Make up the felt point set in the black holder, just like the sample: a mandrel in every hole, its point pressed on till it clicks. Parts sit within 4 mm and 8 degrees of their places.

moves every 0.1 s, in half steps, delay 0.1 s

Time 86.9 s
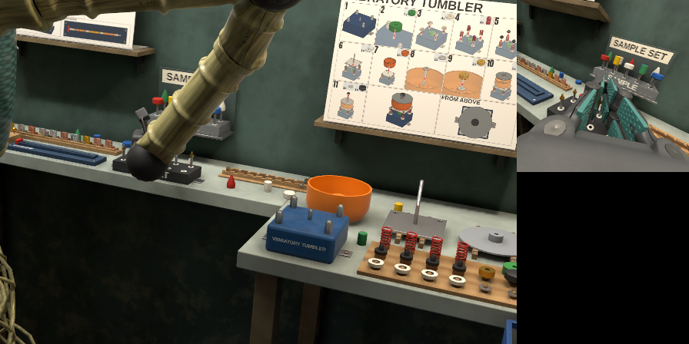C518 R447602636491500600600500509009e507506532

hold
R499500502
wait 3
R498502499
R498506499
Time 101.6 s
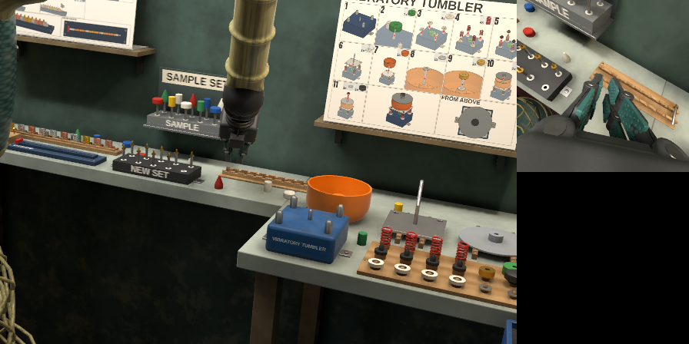C518 R498608632499574567600505497013e492464528

R556510519467514489500e455438638
R552510519470514488500
R550510518471514486500
R549510519472516485500
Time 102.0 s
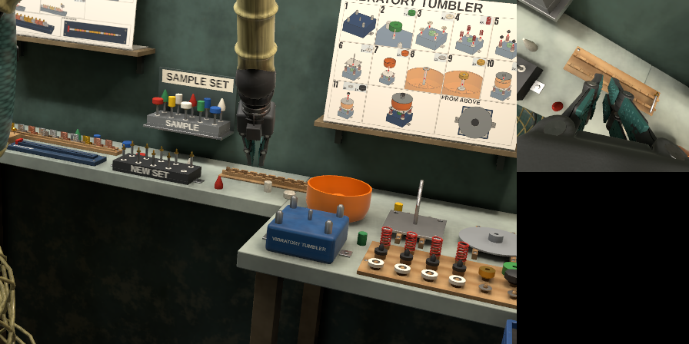C518 R510610636511587548599495487013e483454555

R551512520470516483500
R554512523469516482500
R555512521469516482500
R555514521467518484500
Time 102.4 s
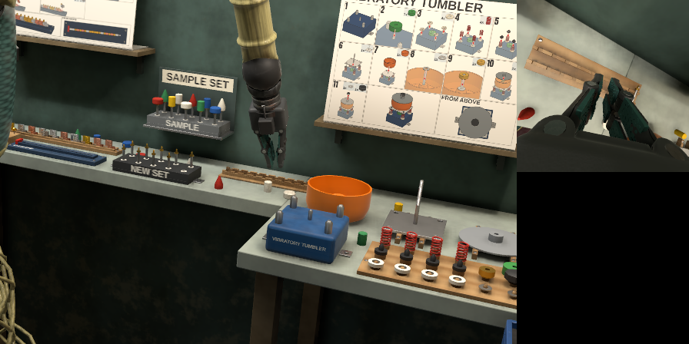C518 R522612640526593526595479478013e469452585

R554514523469518485500
R554514523470518483500
R554512520470516483500
R549512519470514483500
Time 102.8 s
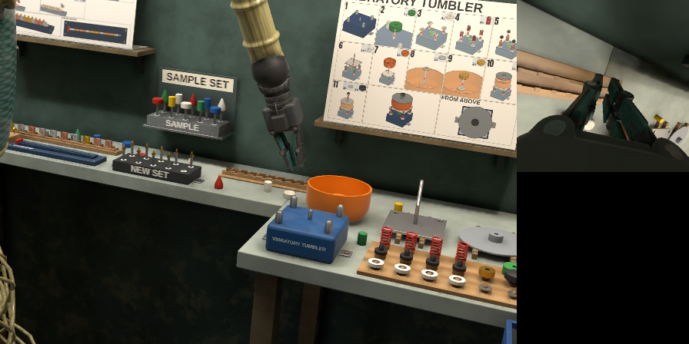C518 R534614644538593501589464472013e461460605

R541512517475512487500e482552562
R530514512482510491500e496542536
R523516505490506494500e505532518
R514518500e510524506
